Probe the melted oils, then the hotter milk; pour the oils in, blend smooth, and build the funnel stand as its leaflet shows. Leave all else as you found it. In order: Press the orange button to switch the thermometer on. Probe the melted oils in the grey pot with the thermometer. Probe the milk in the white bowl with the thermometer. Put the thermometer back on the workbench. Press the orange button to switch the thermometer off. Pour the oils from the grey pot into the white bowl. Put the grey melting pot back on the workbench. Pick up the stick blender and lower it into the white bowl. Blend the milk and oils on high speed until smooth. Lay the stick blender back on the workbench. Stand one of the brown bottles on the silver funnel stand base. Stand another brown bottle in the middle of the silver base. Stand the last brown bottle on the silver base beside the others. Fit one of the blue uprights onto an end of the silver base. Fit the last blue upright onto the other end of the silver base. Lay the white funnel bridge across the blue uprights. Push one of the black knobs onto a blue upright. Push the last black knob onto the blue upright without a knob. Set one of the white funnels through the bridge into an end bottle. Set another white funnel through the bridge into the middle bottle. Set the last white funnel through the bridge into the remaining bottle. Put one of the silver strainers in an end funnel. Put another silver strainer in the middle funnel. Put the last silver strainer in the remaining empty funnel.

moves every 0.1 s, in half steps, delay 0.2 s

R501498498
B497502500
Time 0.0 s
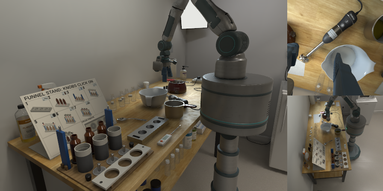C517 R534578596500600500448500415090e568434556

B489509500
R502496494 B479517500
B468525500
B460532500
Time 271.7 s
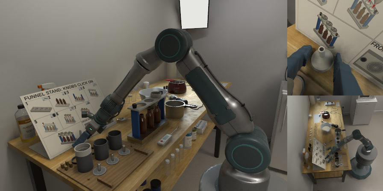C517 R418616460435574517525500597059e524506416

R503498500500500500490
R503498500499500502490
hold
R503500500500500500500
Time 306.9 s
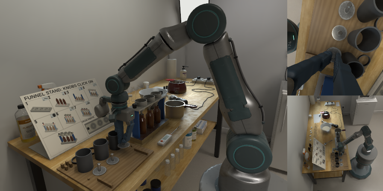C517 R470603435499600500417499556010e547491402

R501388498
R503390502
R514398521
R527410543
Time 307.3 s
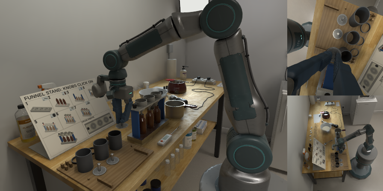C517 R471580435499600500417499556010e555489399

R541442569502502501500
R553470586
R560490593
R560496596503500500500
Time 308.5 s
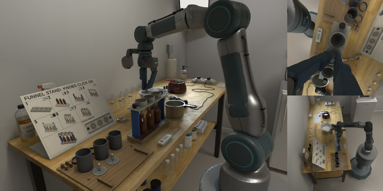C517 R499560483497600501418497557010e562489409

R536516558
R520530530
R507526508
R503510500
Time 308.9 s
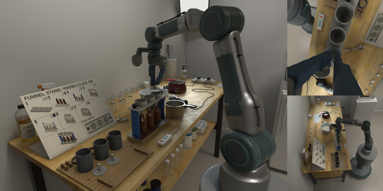C517 R510561500496600502418495557010e561491417

hold
hold
hold
hold
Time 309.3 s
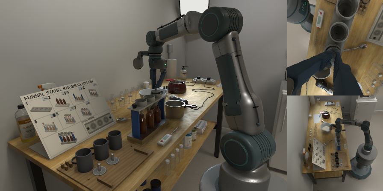C517 R511565501496600503418496556010e561491418

R499498494
hold
hold
hold
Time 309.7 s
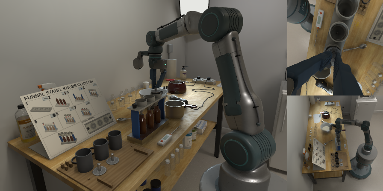C517 R511565501496600503418496557010e561491418

R502504497
R504510495
R502510494
R501506496
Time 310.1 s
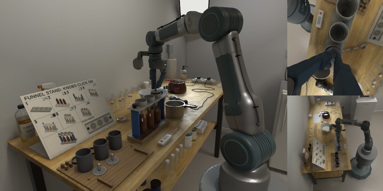C517 R511566501496600503418496557010e561491418

R501504496
R502504497
hold
hold
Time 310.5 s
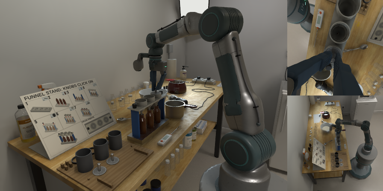C517 R511568501497600503418496557010e561491418

R500496497
hold
R500500497
R501512496
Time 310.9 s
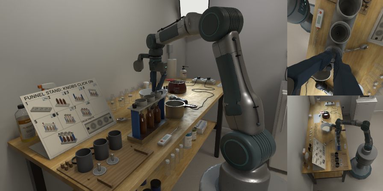C517 R511568501496600503418495557010e561491418

R501522496
R501520496
R501508498
R501502498
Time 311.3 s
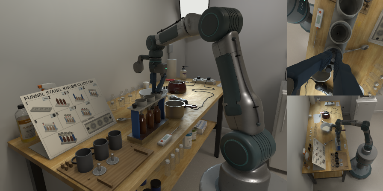C517 R511571501496600503418496557010e561491418

hold
hold
R500502497500500500510
R498500499500500500506
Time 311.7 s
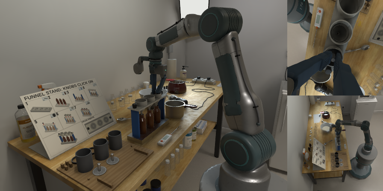C517 R511572501497600503418496557010e561491419

hold
hold
hold
hold
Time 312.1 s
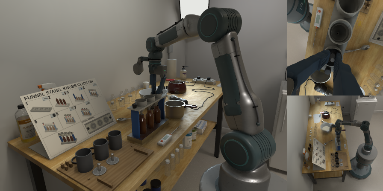C517 R510572501497600503418496557016e560492419

hold
R498476496500500500505
R493456492500500500507
R477460465
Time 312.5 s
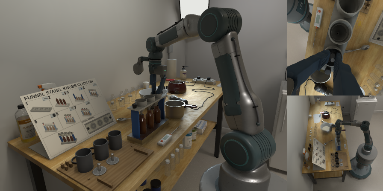C517 R510572501497600503418496557016e560492419

R458478433
R446490409500498497500
R444494405
R444498405
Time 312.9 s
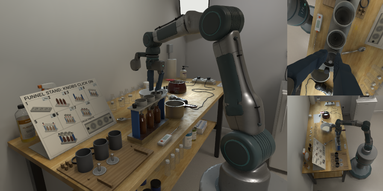C517 R506566495497600503418496557023e561490415

R444498405499500502503
R443498403497500500500
R443496403
R443498403
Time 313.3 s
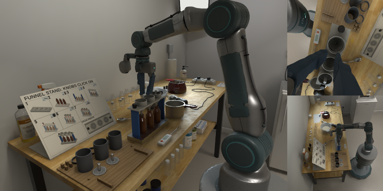C517 R494565475498600503417497556024e561488406

R444498405
R443498406
R443496406497500500500
R444496405
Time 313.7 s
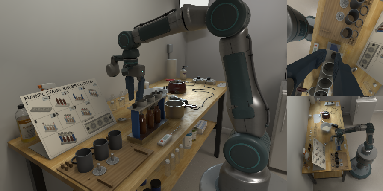C517 R481565455499600502417497556026e560488401

R444498405
R446506406498500499500
R447518412
R456546429497500500500
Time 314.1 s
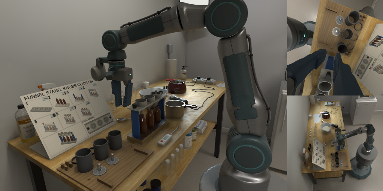C517 R469565436499600502417498556026e557488398

R472576451
R487596477
R498604493
R503604500
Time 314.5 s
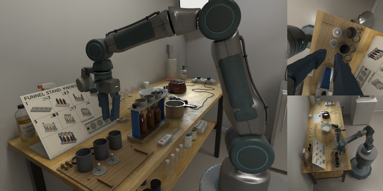C517 R460574421500600502417499556026e550490396

R504600501
R504580501
R503556500
R503528500
